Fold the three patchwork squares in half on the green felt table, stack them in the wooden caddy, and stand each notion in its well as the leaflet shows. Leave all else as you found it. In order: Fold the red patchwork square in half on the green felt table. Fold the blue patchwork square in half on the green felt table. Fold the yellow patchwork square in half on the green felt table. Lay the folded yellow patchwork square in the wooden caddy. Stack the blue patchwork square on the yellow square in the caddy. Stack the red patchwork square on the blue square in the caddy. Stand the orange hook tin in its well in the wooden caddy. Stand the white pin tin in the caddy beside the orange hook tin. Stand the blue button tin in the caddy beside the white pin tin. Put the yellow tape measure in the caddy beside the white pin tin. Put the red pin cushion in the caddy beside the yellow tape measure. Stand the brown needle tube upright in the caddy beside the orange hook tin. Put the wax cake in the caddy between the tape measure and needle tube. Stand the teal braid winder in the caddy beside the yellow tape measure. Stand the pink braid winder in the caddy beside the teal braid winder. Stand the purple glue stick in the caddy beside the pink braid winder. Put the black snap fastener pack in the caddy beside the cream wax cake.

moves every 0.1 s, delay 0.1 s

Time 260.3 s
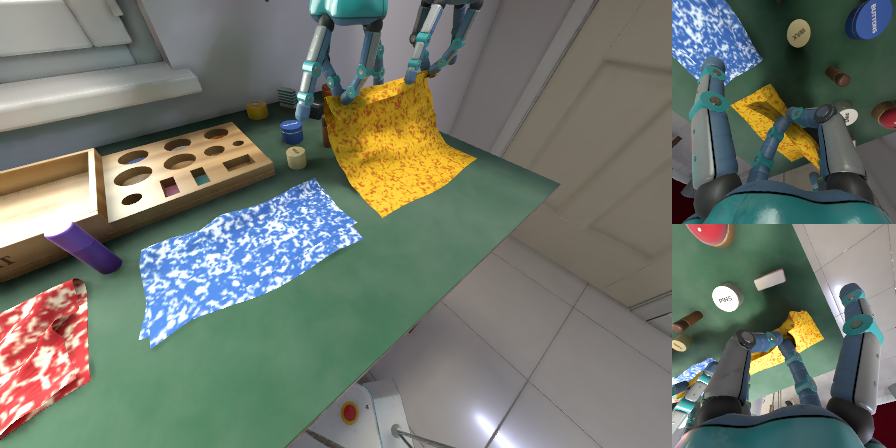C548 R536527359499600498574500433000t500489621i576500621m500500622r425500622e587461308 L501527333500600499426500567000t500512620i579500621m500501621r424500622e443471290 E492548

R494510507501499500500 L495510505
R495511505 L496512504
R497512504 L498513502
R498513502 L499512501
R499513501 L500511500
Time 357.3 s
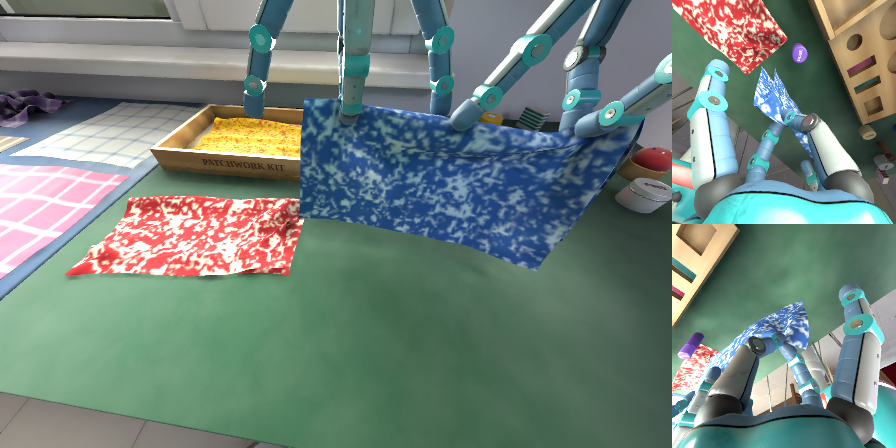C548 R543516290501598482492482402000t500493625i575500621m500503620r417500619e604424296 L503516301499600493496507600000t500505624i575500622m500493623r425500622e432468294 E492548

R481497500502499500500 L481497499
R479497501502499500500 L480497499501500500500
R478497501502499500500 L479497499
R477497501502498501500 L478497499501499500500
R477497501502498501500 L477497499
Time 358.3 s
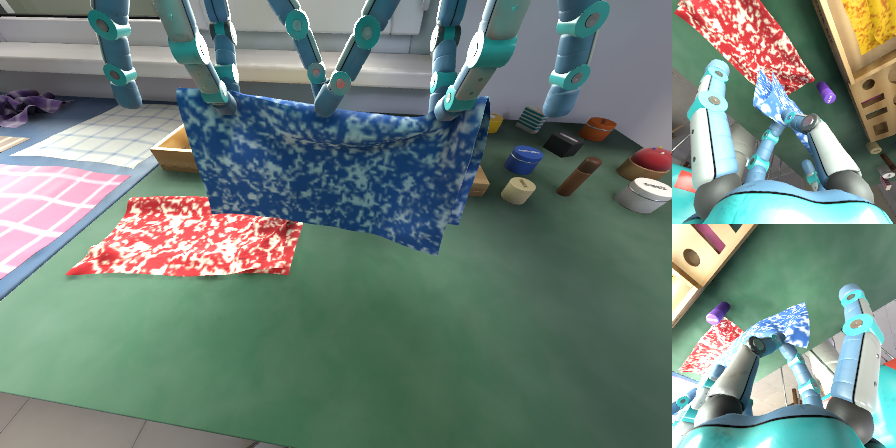C548 R519518292502599489497489401000t500493625i575500621m500503620r417500619e580425302 L479518301500600496495503600000t500505624i575500622m500493623r425500622e409471290 E492548

R473497503503498500500 L473498501501500500500
R474497504503498500500e473499500 L474497501502500501500
R475498504503498501500e475499499 L474498502
R475498504503498501500 L475498503501500500500
R476499505 L476498504
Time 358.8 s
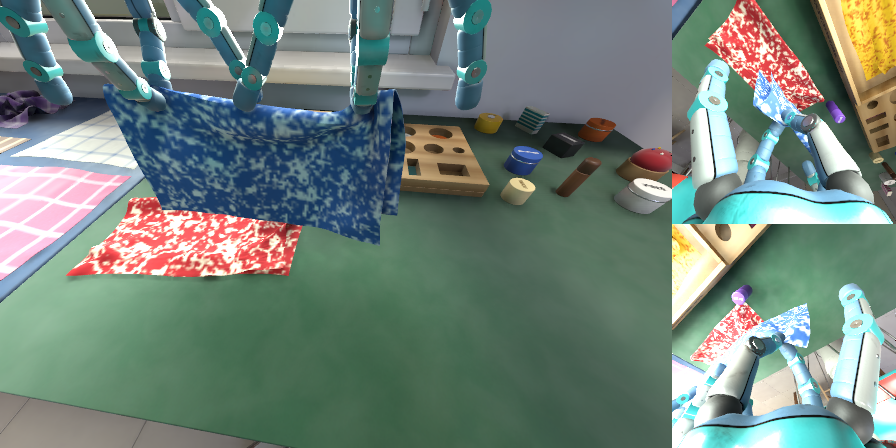C548 R505518294501600494501494400000t500493625i575500621m500503620r417500619e566425303 L464518303499600499494501600000t500505624i575500622m500493623r425500622e396471285 E492548

R477498506502498500500 L477498504501499500500
R479499507503498500500 L478498505502499500500
R480499508503498500500 L479498506
R480498508503499501500 L480499506501500500500
R481498509502499501500 L482499507
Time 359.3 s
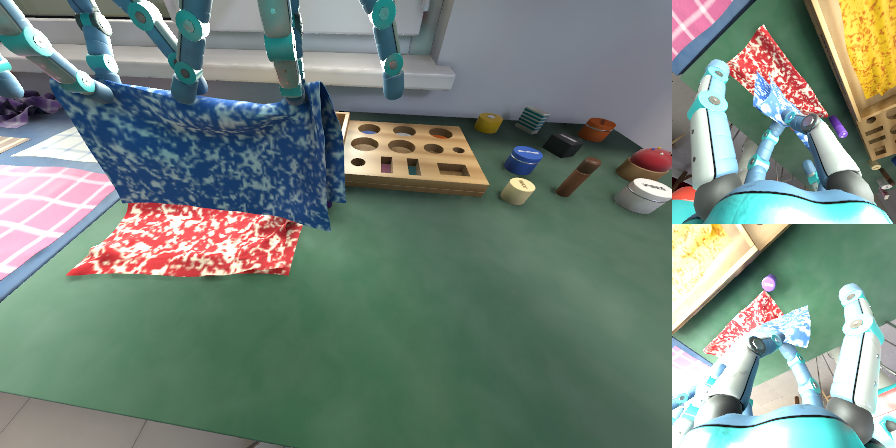C548 R492518299501600499504499400000t500493625i575500621m500503620r417500619e555427303 L452518306500600501493499600000t500505624i575500622m500493623r425500622e386470278 E492548

R483498509502498500500 L483499508501500500500
R485499508502498500500 L484499507501499500500
R486499508502499500500 L486499507501499500500
R488499508502499500500m500464459 L488498506501500500500
R490499507502499501500 L490498506501500500500
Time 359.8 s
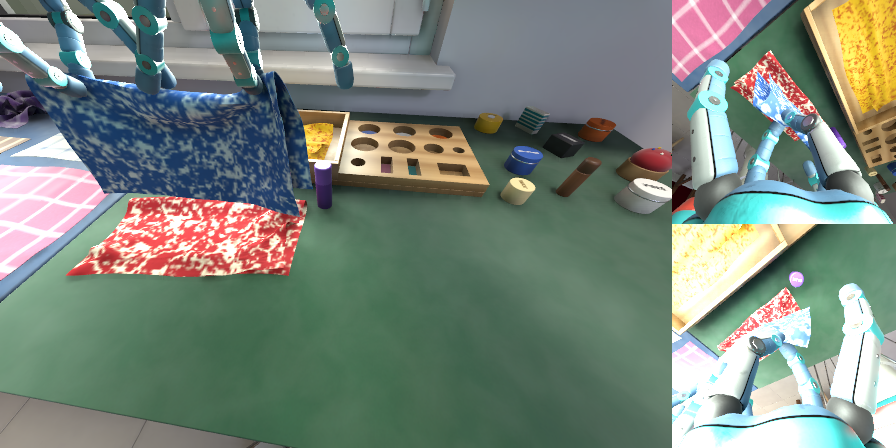C548 R484518304501600502507502400000t500493625i575500621m500502620r417500619e548430302 L443518310500600503492497600000t500505624i575500622m500493623r425500622e381469273 E492548

R494499508502499501500 L494499507
R498499508 L499499508
R501500509 L502499509
R502500510 L502500510501500500500
R502500510 L501500510
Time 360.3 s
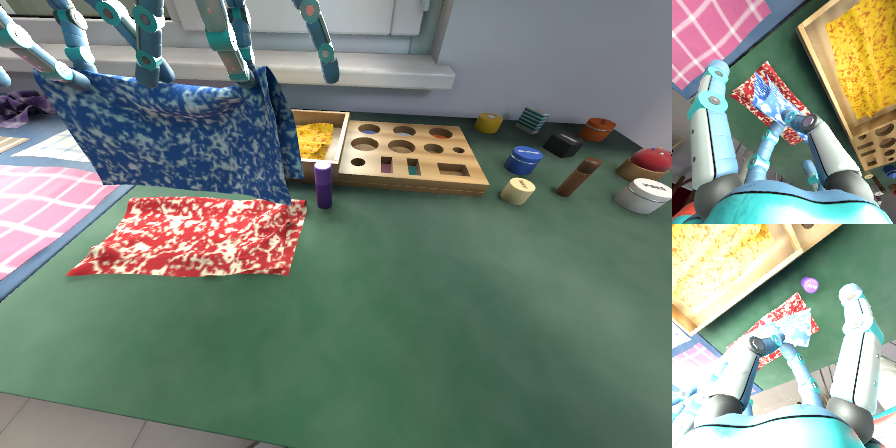C548 R481519309500600504508504400000t500493625i575500621m500502620r417500619e546432302 L442518315500600503492497600000t500505624i575500622m500493623r425500622e380469273 E492548

R502500511501500499500 L501500511502500500500
R502501511502500499500 L502501512
R501502511 L502502511502500500500
R501502512502500500500 L502502512
R502503512502499500500 L502503512502499500500
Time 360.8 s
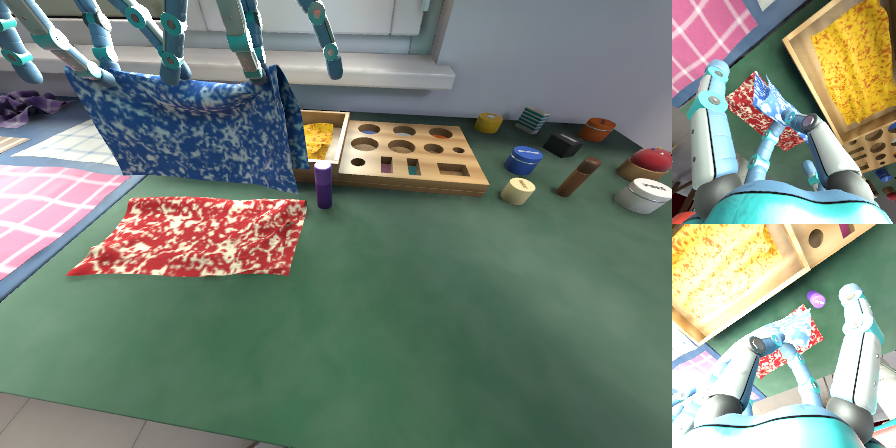C548 R482520316501600506508506400000t500493625i575500621m500502620r417500619e546435304 L442519322500600506492494600000t500505624i575500622m500493623r425500622e383470276 E492548

R503504513502499500500 L502504512
R503505513502500500500 L502505513502500499500
R503505513502500500500 L503505513503500499500
R503505512502500499500 L503506513
R503506512503500499500 L503506513502500500500m500542451
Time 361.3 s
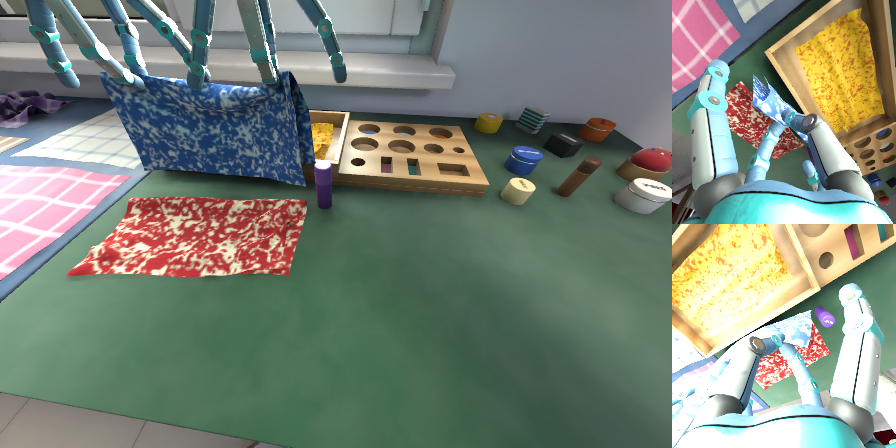C548 R484523323501600509509509401000t500493625i575500621m500502620r417500619e547438305 L444523330501600510491490599000t500505625i575500622m500494623r425500622e386472278 E492548

R503507513503499500500 L503507513503499500500
R503507513502499500500 L503507513
R503507513502500500500 L503507513502500500500
R503507512502500500500 L503507513503500500500
R503507512503500500500 L503508512
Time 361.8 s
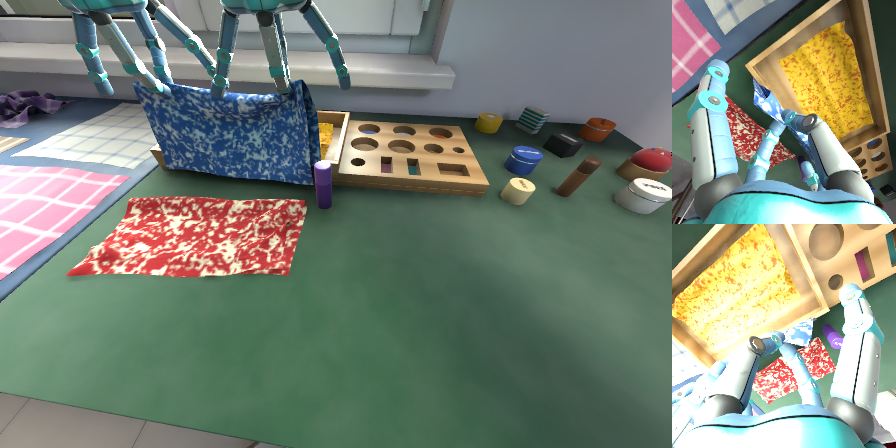C548 R485528331502599513509513401000t500493625i575500621m500502620r417500619e546441306 L445527337501599513491487599000t500505625i575500622m500494623r425500622e390475281 E492548

R503508512 L503508512502500499500
R503508513502499499500 L503508513503500499500
R503507513502499499500 L503508513503499500500
R503507512503500500500 L503507512
R503507512503500500500 L503507512502500500500
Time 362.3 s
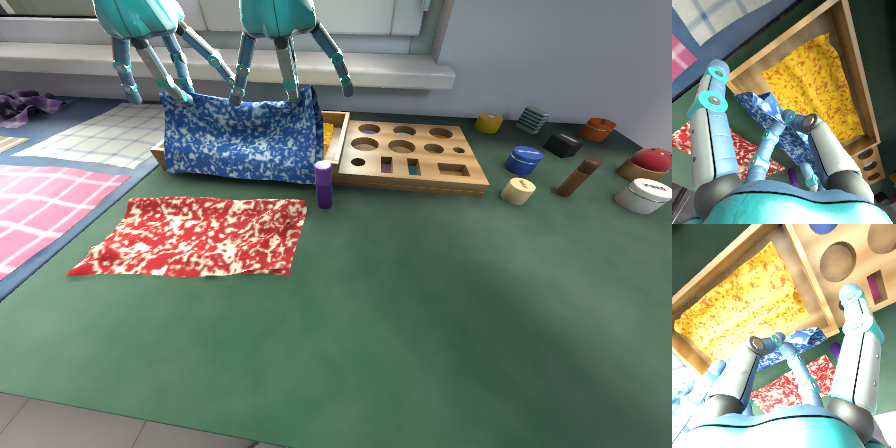C548 R487533338503599517510516402000t500493625i575500621m500502620r417500619e546446307 L447533345502598517490483598000t500505625i575500622m500494623r425500622e395478283 E492548

R503506512502499500500 L502506513503500500500
R502506512502499500500 L502507512
R503506512502500500500 L503506512502500499500
R503505512502500500500 L503505512503500499500
R502505512502500500500 L502505511
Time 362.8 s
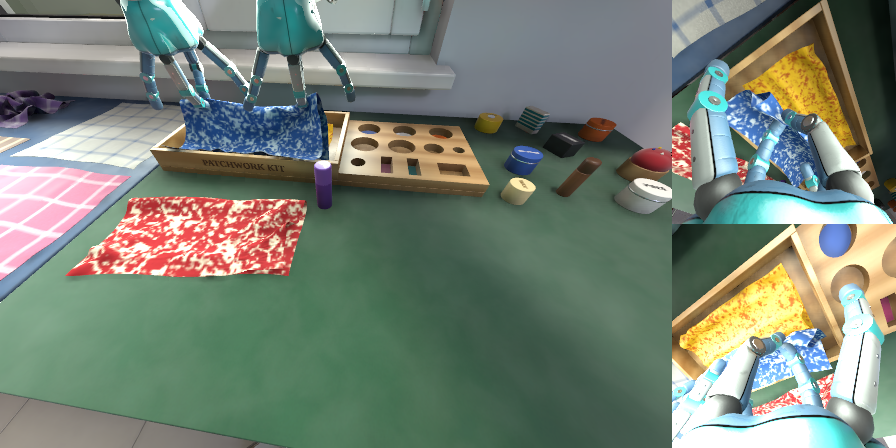C548 R488538345502598521511520403000t500493625i575500621m500502619r417500619e545450308 L448537352503598521490480597000t500505625i575500622m500494623r425500622e400480285 E492548

R502505511502500499500 L502505511502499500500
R502504511502500499500 L502505511
R502503510502499500500 L502504510502500500500
R502503510 L502503510
R502503510501500500500 L502502510501500500500
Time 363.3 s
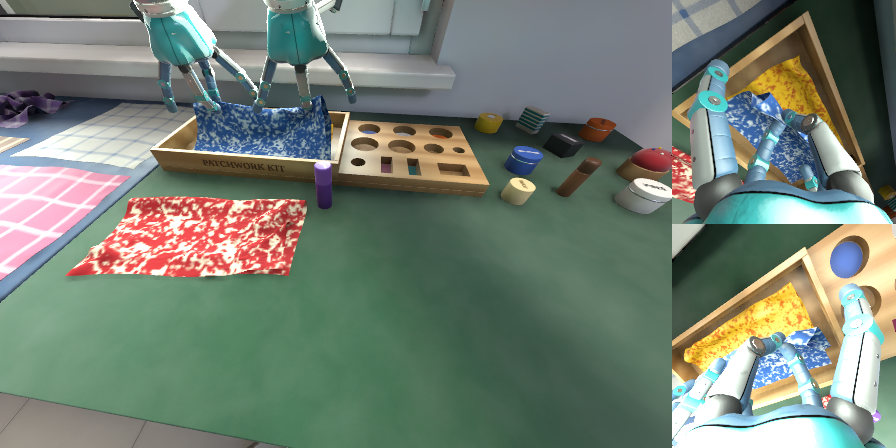C548 R489541352503597523512523403000t500493625i575500621m500502620r417500619e544455308 L449540359503597524489477597000t500505625i575500622m500494623r425500622e405482287 E492548

R502502509 L502502510
R502502508 L501502509
R501501507 L501501507
R501500504 L501500503
hold
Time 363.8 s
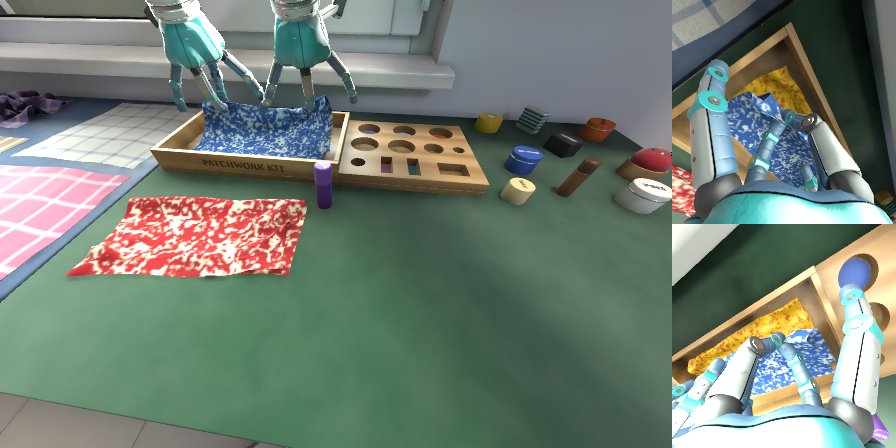C548 R490543357503597524511523403000t500493625i575500621m500502620r417500619e543459308 L450542364503597524489476597000t500505625i575500622m500494623r425500622e410482289 E492548

L500499499
R500498499
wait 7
Li495500501r506500501
Li489500503r512500504
Li483500505r522500506
Li483500504r522500505
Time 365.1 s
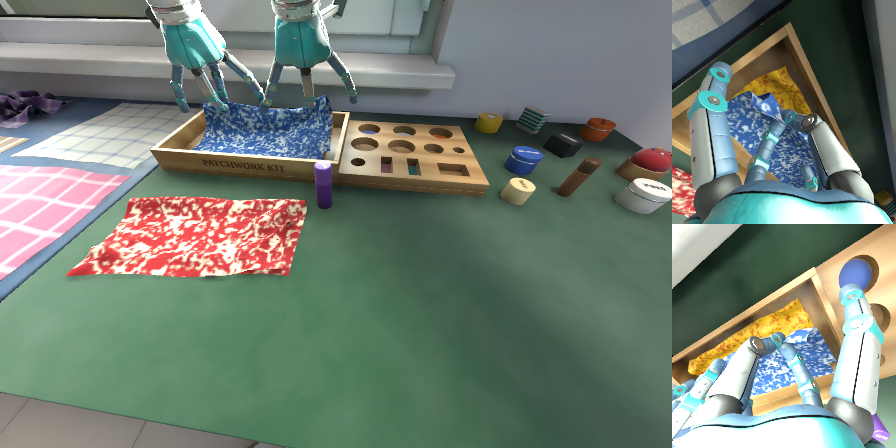C548 R490543357503597524511524403000t500493625i575500621m500502620r417500619e543459308 L450542364503597524489476596000t500505625i571500623m500494623r430500623e411482289 E492548

Li486500502r521500503
Li491500500r515500500
Li493500499r511500499
Li493500499r509500498
Li493500498r508500498
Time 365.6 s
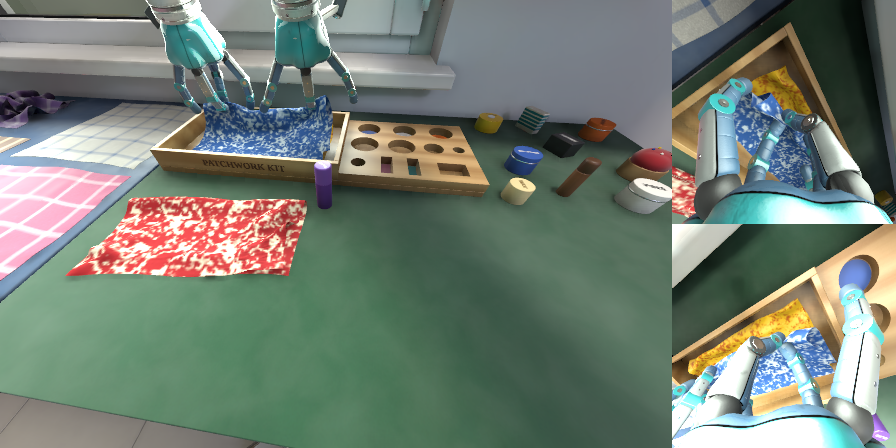C548 R490543357503597524511524403000t500493625i575500621m500502620r417500619e543459308 L450542364503597524489476596000t500505625i551500626m500494623r457500627e411482289 E492548

Li493500498r508500497
Li493500498r507500497
hold
Ri495500502r497500498 Li497500499
Ri488500503r498500499
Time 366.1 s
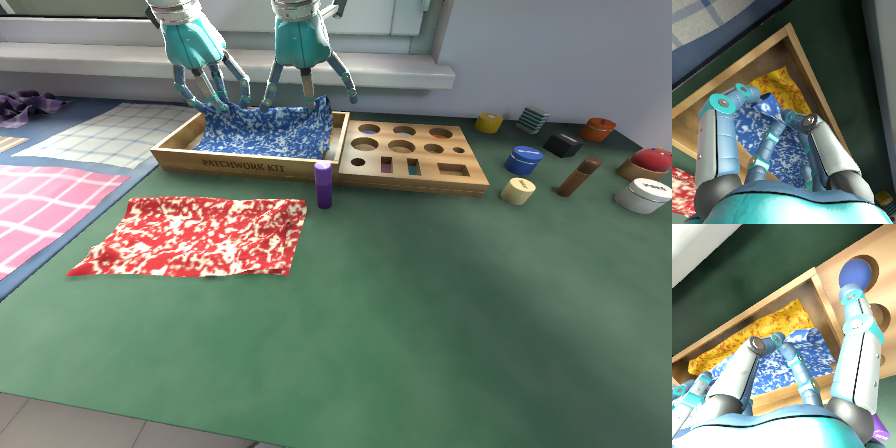C548 R490543357503597524511524403000t500493625i575500621m500502620r417500619e543459308 L450542364503597524489476596000t500505625i541500624m500494623r467500624e411482289 E492548

Ri481500505r506500503
Ri483500504r520500509
Ri485500502r521500509
Ri489500500r521500507
Ri492500499r516500504
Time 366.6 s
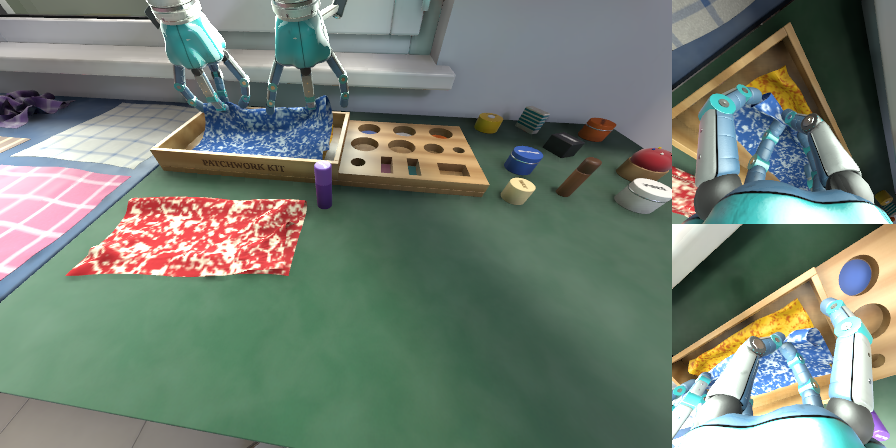C548 R490543357503597524511524403000t500493625i556500626m500502620r430500625e543459308 L450542364503597524489476596000t500505625i540500623m500494623r468500623e411482289 E492548

Ri492500499r512500502
Ri493500498r510500501
Ri493500498r508500500
Ri494500498r507500499
Ri497500499r507500499
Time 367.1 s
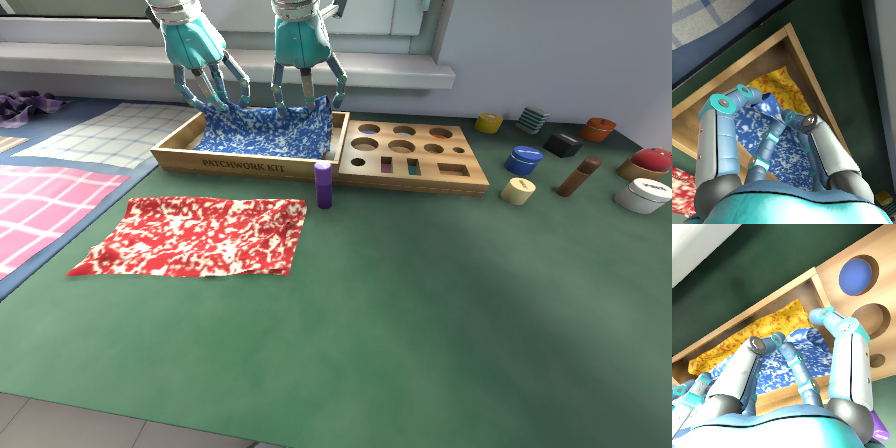C548 R490543357503597524511524403000t500493625i543500624m500503620r449500629e543459308 L450542364503597524489476596000t500505625i540500623m500494623r468500623e411482289 E492548

Rr507500499
Rr507500498
R500499500r507500498 L500499500
R500500502r506500498 L500499502
R500501503r506500497 L501501503
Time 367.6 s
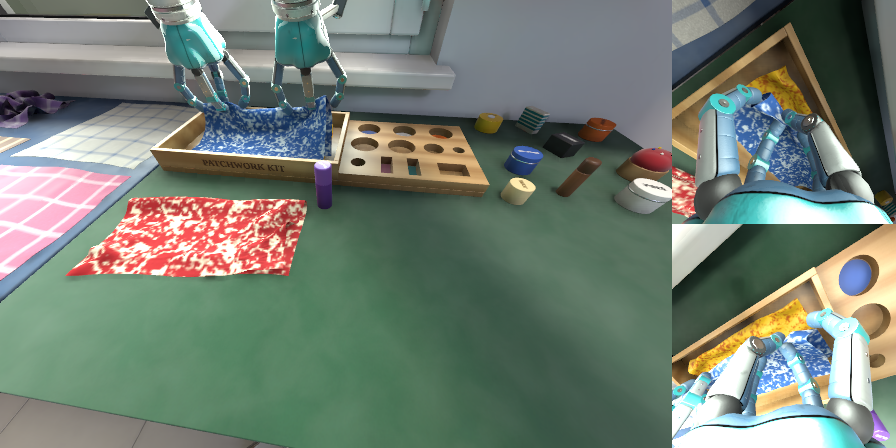C548 R490543357503597524511524404000t500493625i540500623m500502620r461500627e543459308 L450542364503597524489476596000t500505625i540500623m500494623r468500623e411483289 E492548

R501502504r506500497 L502502504
R501503504 L502503504
R501504505 L501503504
R500504505 L501504504
R500504504 L501504504
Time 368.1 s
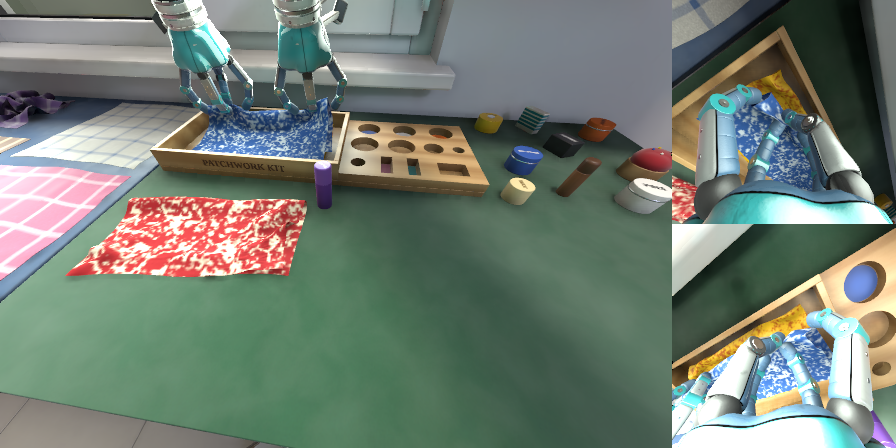C548 R490545360503597524511524403000t500493625i540500623m500502620r468500623e542463308 L450544366503597524489476596000t500505625i540500623m500494623r468500623e414483290 E492548

R501504503 L501504503
R501504502 L501504502
R500504501 L501504501
R500503501 L501503501
R500502500
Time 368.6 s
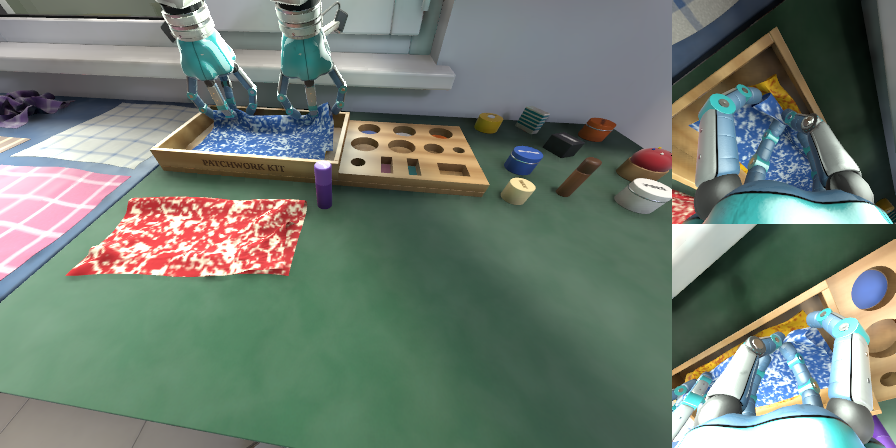C548 R490548362503597524511524403000t500493625i540500623m500502620r468500623e541466308 L451547368503597524489476596000t500505625i540500623m500494623r468500623e418485291 E492548

hold
L500499499
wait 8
Lt500467468m500541455
Lt500491492m500519486
Lt500504499m500491501
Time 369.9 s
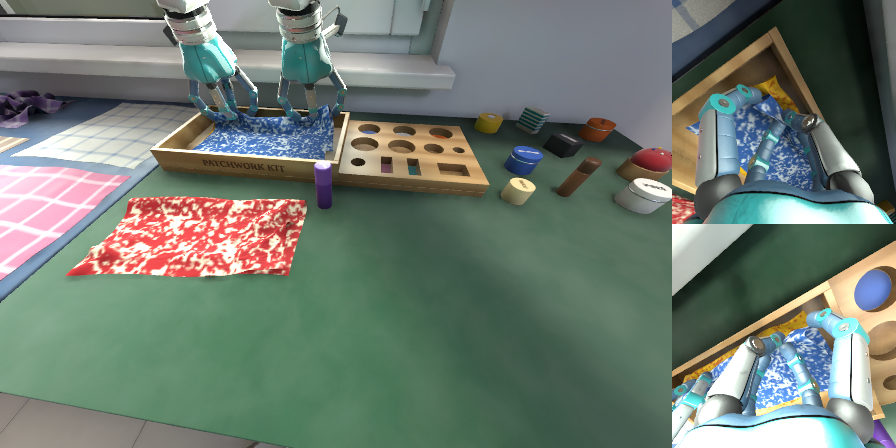C548 R490549362503597524511524404000t500493625i540500623m500502619r468500623e541467308 L451548369503597524489476596000t500506624i540500623m500494623r468500623e419485291 E492548

Lm500491500
Lm500491500
Lt500502500m500489501
Lm500489501
hold
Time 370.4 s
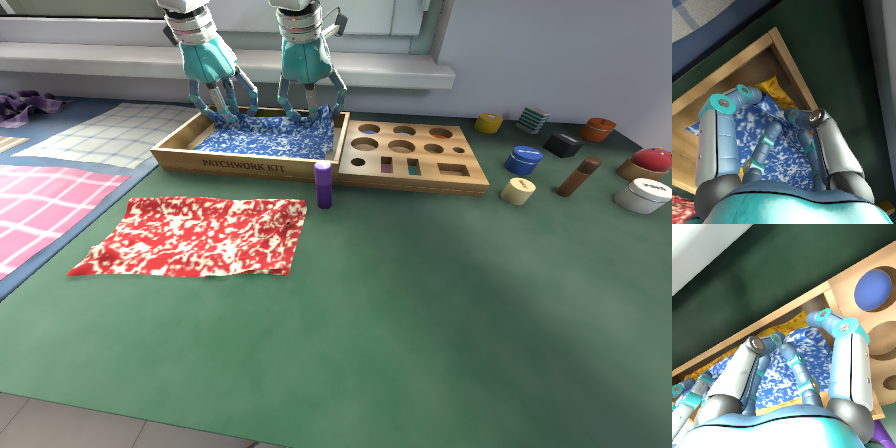C548 R490549362503597524511524403000t500493625i540500623m500502619r468500623e541467308 L451548369503597524489476596010t500509623i540500623m500486622r468500623e419485291 E492548

hold
hold
hold
Rt500527479m500474478
Rt500498498m500502499
Rt500497498m500509501
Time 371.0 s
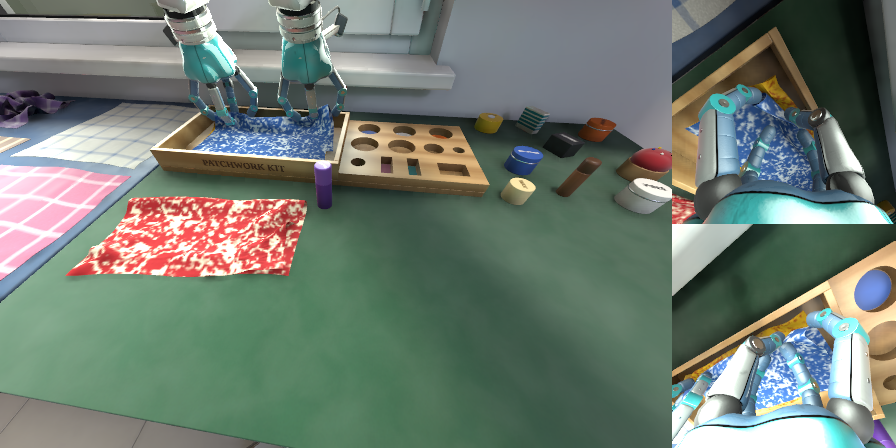C548 R490549362503597524511524403000t500492625i540500623m500502619r468500623e541467308 L451548369503597524489476596020t500510623i540500623m500477623r468500623e419485291 E492548

Rm500510501
Rm500512503
Rm500514503
Rm500513503
hold
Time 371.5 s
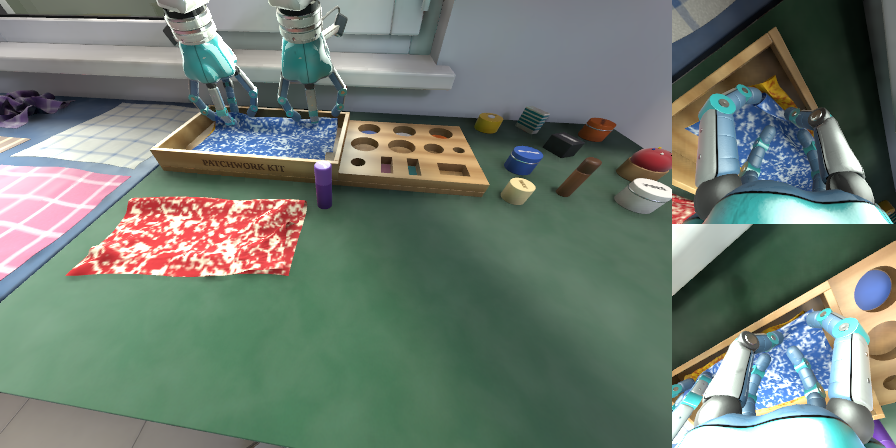C548 R490549362503597524511524404013t500490623i540500623m500516622r468500623e541467308 L451548369503597524489476596020t500510623i540500623m500477623r468500623e419485291 E492548

hold
hold
hold
R500495500 L500495500
R500491500501500500500 L500491500501500499500
R501488501502500500500 L500488501502500499500
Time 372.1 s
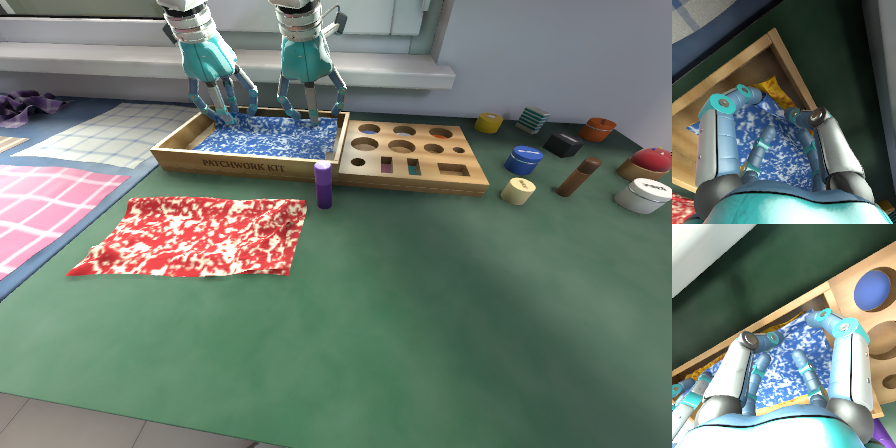C548 R490548362503597524511524404020t500490623i540500623m500523623r468500623e541467308 L451547369503597524489476596020t500510623i540500623m500477623r468500623e419485291 E492548

R501488503502500500500 L500488503502500500500
R502488507502500500500 L500487507502500500500
R502487510502500500500 L501487509502500500500
R501484505502500500500 L501485505502500500500
R499482498503500500500 L500482498502500500500
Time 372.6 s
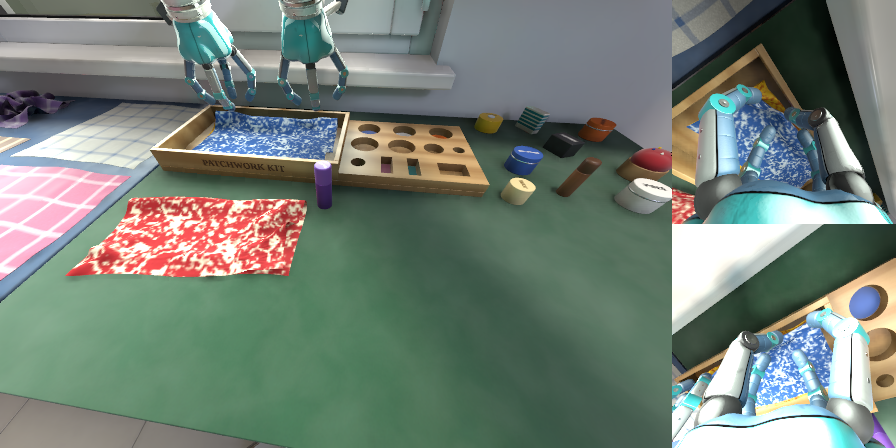C548 R491542366503596528511527404020t500490623i540500623m500523623r468500623e541464308 L451541372503596528489473596020t500510623i540500623m500477623r468500623e419482291 E492548

R499480492503500499500 L498480493503500500500
R499481489502500499500 L498481489503500499500
R499483488 L498484487501500499500
R499487486499501501500 L498487487499500500500
R499489485497501501500 L498488486497501501500
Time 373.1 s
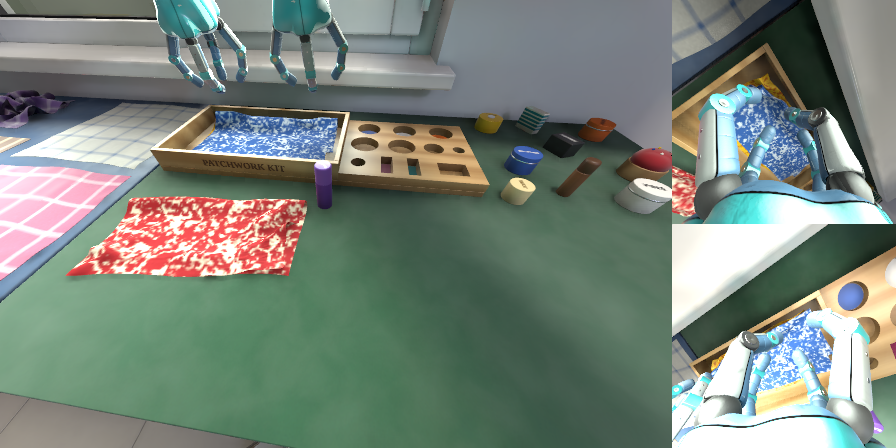C548 R490533361504595531512530405020t500490623i540500623m500523623r468500623e544454308 L450532368504595531489470595020t500510623i540500623m500477623r468500623e410478290 E492548

R498489484495501501500 L498488484495501501500
R498490483495502501500 L498490482495501501500
R499492482495502501500 L497492482495501501500
R498493481495501501500e503490498 L497494482495502501500
R498494482495501501500 L497494482495502501500
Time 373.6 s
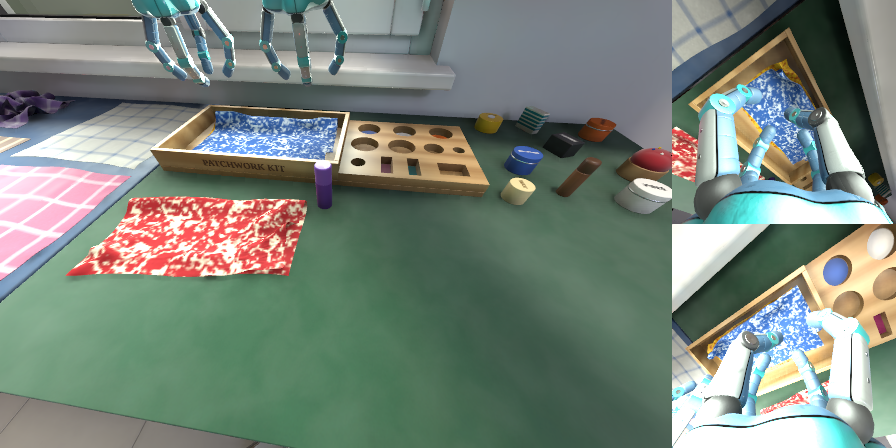C548 R489528352503597523508523403020t500490623i540500623m500523623r468500623e547448308 L449528359503597523491477597020t500510623i540500623m500477623r468500623e405475288 E492548

R499496483496501501500 L498495483495501500500
R499497484496501501500 L498496485496501500500
R499498487496501500500 L498498487496501501500
R499498490496501500500 L498499489496501501500
R499499494 L499499494
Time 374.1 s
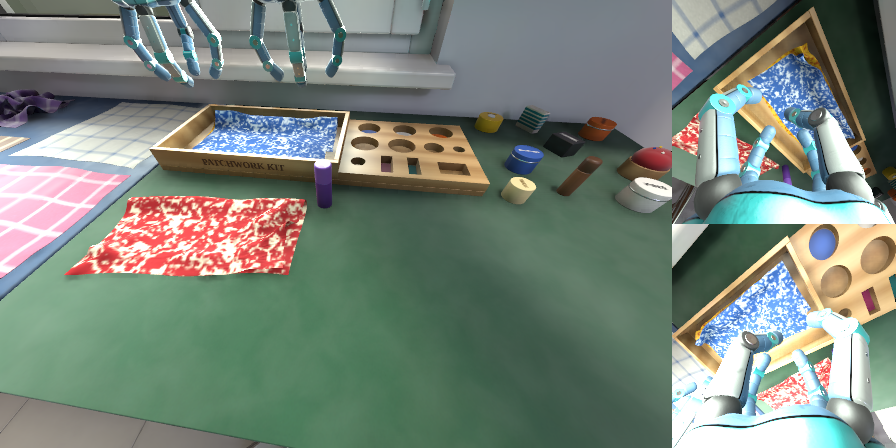C548 R488523345502599515506515401020t500490623i540500623m500523623r468500623e547441308 L447522351502599515493485599020t500510623i540500623m500477623r468500623e400470287 E492548

hold
L501498499
hold
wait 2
R500498495500502501500t500489500i545500493m500498500r448500494 L499499495500501500500t500511500i546500493m500502500r448500494
R499498491499505501500i551500489r436500486 L498499490499502500500i551500490r436500486
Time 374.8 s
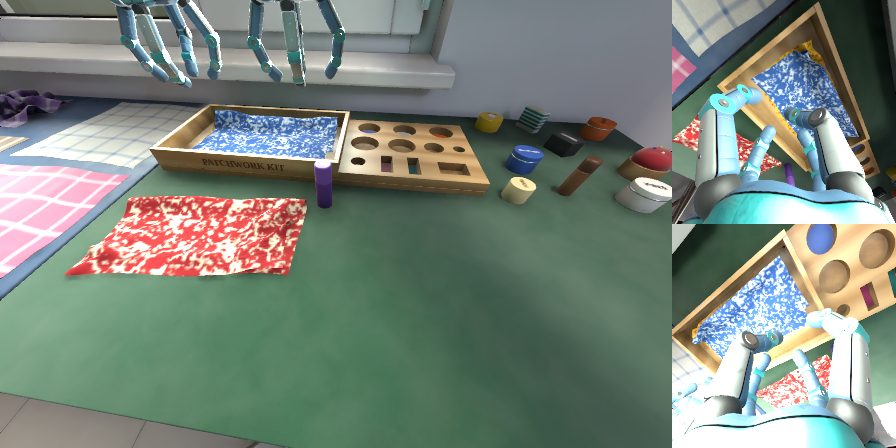C548 R487523343502599514506514401020t500489623i541500624m500523623r467500624e547441308 L447522350502599514494486599020t500510623i541500624m500477623r467500623e399470287 E492548

R498497487499507501500i543500489 L498498486499502500500i543500488
R497497485499507501500i521500489 L498498484499502501500t500504500i523500487
R497497483498508501500i511500491r491500493 L496499482498503501500i511500491
R496498480498508501500i507500494 L496499479498503500500r497500497
R495498478499508501500 L495499477499503500500r500500499
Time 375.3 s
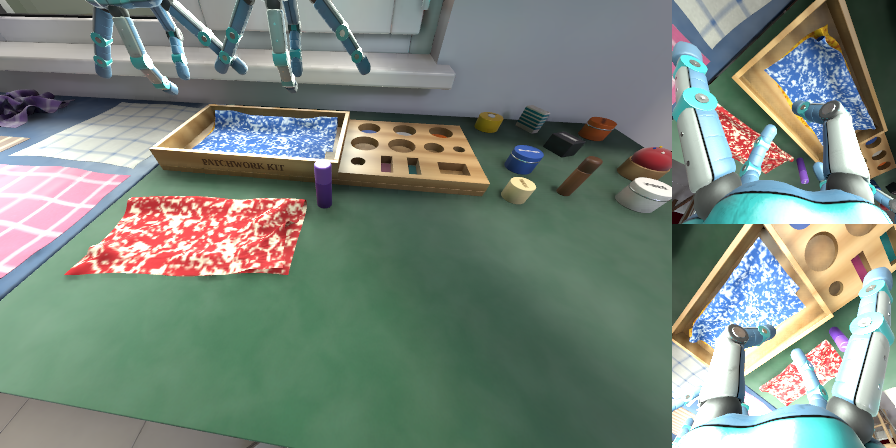C548 R486522336502599510492511401029t500479623i593500611m500521623r406500610e547438307 L445523342502599511499489599029t500521623i594500611m500479623r405500610e394470284 E492548

R495498478499509501500r500500499 L496499475499503501500r499500499
R495498479499510501500r498500498 L497498474498504501500r497500497
R496498480499511502500 L497499473498505500500
R495498481498511502500r496500496 L496501471498506500500r495500496
R495499481498512501500r497500497 L496502469498507501500
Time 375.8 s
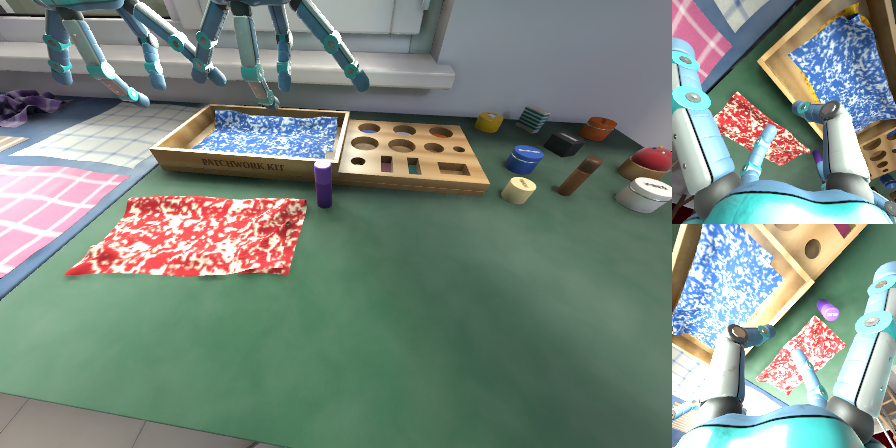C548 R483522321501600508480508402029t500479623i596500608m500521623r406500610e545434305 L442522330501600509500491600029t500521623i596500608m500479623r407500611e387470279 E492548

R495500482499513501500 L497504468498508501500r496500496
R496502485499514501500r497500498 L497507469498509500500r497500497
R497503490499514501500 L497509471498510500500
R499504496499514501500r496500496 L498511474498511501500r499500499
R501506501499514501500r495500495 L498513477499511501500
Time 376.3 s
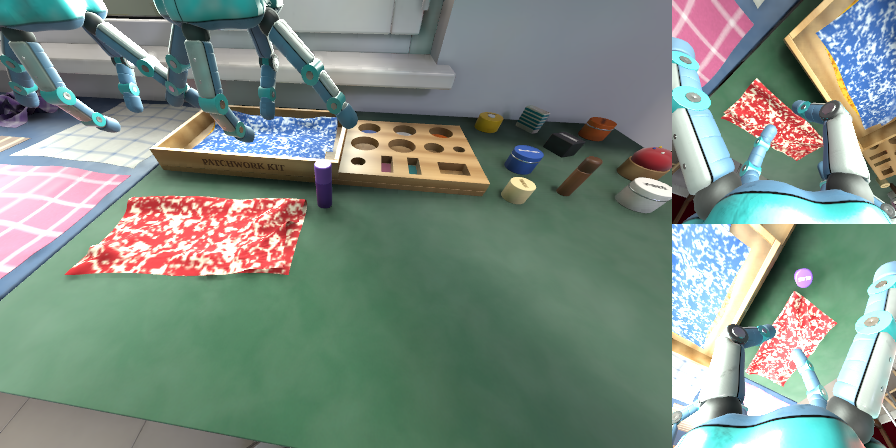C548 R480525308501600504470504405029t500479623i596500608m500521623r407500611e541432303 L439525319501600506503494600029t500521623i596500608m500479623r403500608e380471274 E492548

R502508506500514501500r495500495 L499514480499512501500
R503509509r494500494 L499513482498512501500
R504508512r493500493 L499512483498513500500r500500499
R505504514 L500508485
R505500516r492500492 L500504487
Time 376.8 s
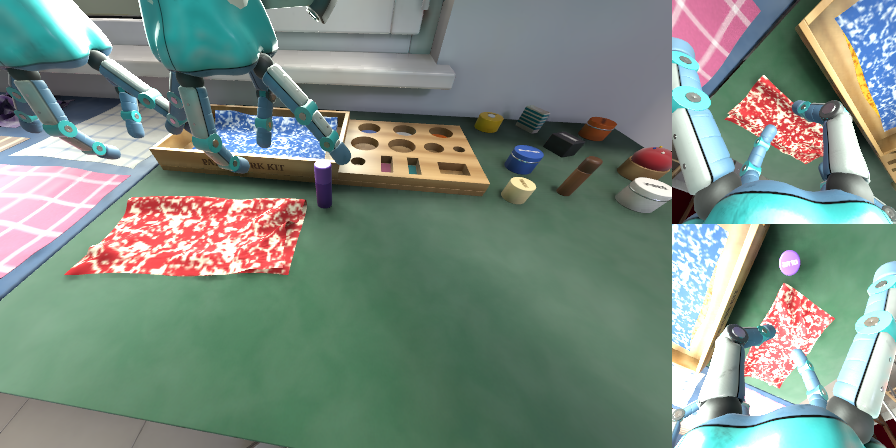C548 R479530303500600503468503405029t500479623i596500608m500521623r407500611e538434302 L438531315500600503505497600029t500521623i596500608m500479623r402500607e379474272 E492548

Lr501500500
Rr492500492
Rr492500492 Lr501500500
R504497513500510500500r492500492 L500502490500509500500r501500500
R503497510500508500500r492500491 L500501492500506500500r501500500
R501496506500506501500 L500501496501504500500r501500500
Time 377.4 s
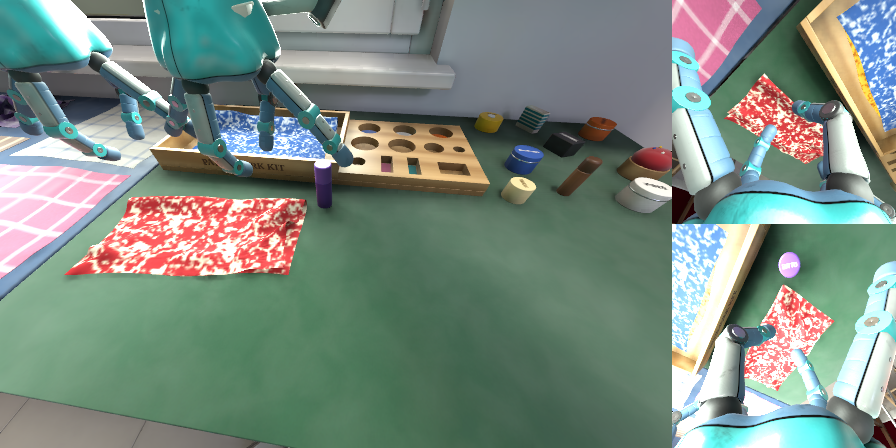C548 R480531303501600503470503405029t500479623i596500608m500521623r404500609e538434302 L439531315501600502503498600029t500521623i596500608m500479623r404500608e379474272 E492548

R500496502500504501500r492500491 L500500498501502500500r501500500
R499496498500501501500r493500492 L500500501501500501500r501500500
R499497495500499501500 L499500503501498501500r501500499
R499498496r495500493 L500499502r501500499
Rr501500501 Lr497500497
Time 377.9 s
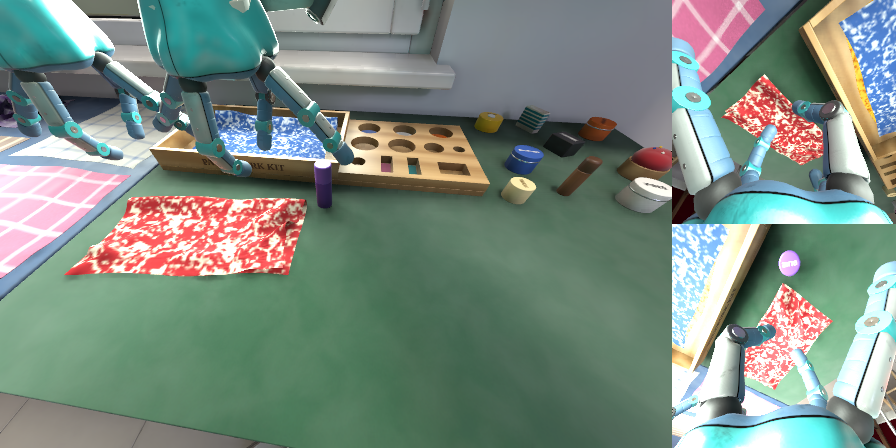C548 R479530302500600503472503404029t500479623i596500608m500521623r399500604e538434302 L438531316501600503498497600029t500521623i596500608m500479623r408500612e379474272 E492548

Rr503500503 Lr495500496
Rr503500503
L500498500
L497498501
Rr499500499 L494498502
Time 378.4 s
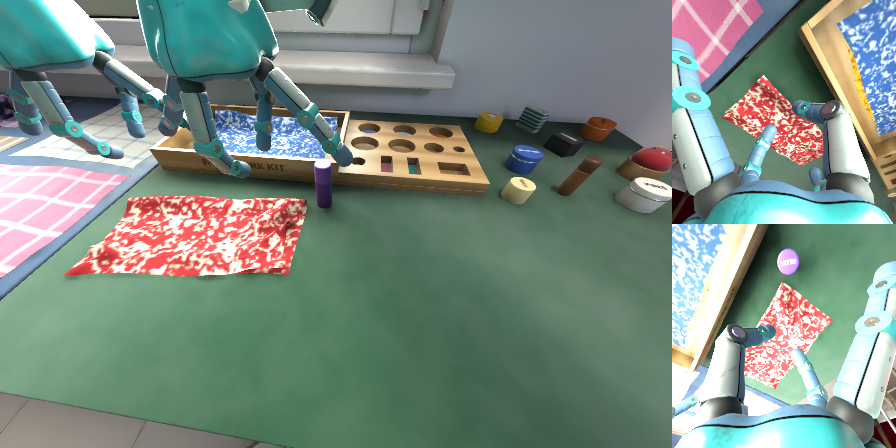C548 R479530302500600503471503404029t500479623i596500608m500521623r404500609e538434302 L438531316500600503500497600029t500521623i596500608m500479623r405500609e379474272 E492548

L492499501r499500499
L491499501
L490498501
L489498500
R500499501500501500500 L489498499
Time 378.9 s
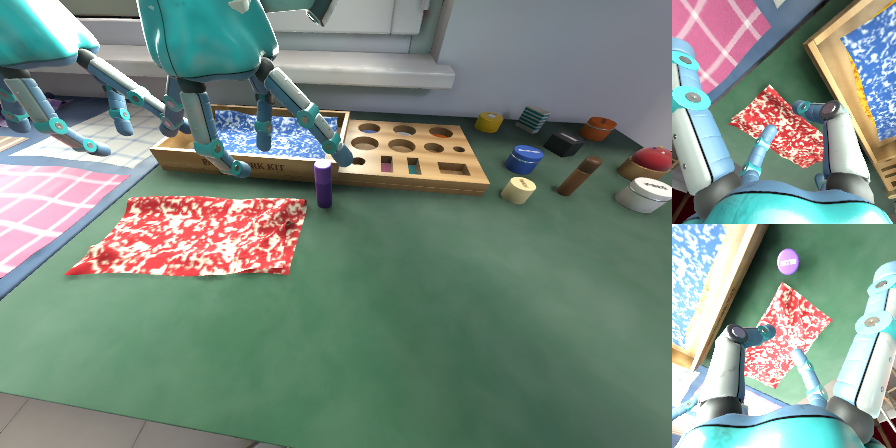C548 R479530302500600503471503404029t500479623i596500608m500521623r405500609e538434302 L433531317500600503500497600029t500521623i596500608m500479623r405500609e377473270 E492548

R501499503499502500500 L489498498
R502500505499503500500 L487498497500502500500
R501500506499504500500 L486499496500503500500
R501500506499504500500 L488499495499505500500
R501499506499504500500 L493499493499506500500
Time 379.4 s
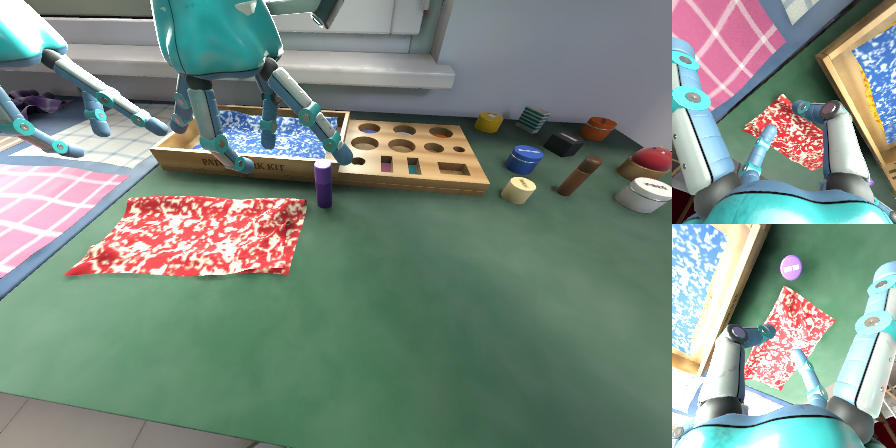C548 R480531305500600501466501406029t500479623i596500608m500521623r405500609e539435303 L426531316501600503503497600029t500521623i596500608m500479623r405500609e373472266 E492548

R501499506499504500500 L500500491499507501500
R501500504499503500500 L506501489499507501500
R501500502 L509502491499506500500
L510503494499506500500
L510503496
